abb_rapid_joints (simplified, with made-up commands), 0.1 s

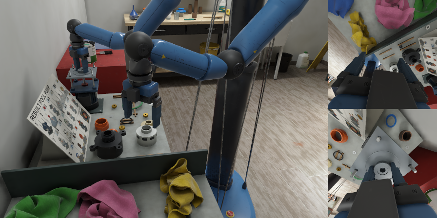R joints 77 32 71 0 -104 -78, 201 -744 234, 0 0 -100, 1 -100 0, 47. L joints -35 39 75 0 -114 35, 538 -109 316, 0 0 -100, 0 -100 0, 94. Torso joints 803. Base. Camera 1057 275 724, -74 -44 -50, -51 86 1
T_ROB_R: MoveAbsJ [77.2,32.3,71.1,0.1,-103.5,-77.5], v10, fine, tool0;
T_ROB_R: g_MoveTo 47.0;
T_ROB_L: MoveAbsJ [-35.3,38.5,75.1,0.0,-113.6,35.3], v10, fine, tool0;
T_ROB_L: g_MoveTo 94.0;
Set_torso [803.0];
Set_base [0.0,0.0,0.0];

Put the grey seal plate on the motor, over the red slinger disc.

T_ROB_R: MoveAbsJ [77.2,31.6,67.8,0.1,-99.5,-77.6], v150, fine, tool0;
T_ROB_R: g_MoveTo 39.1;
T_ROB_L: MoveAbsJ [-35.3,38.5,75.2,0.0,-113.7,35.2], v10, fine, tool0;
Set_base [-0.1,0.1,0.0];
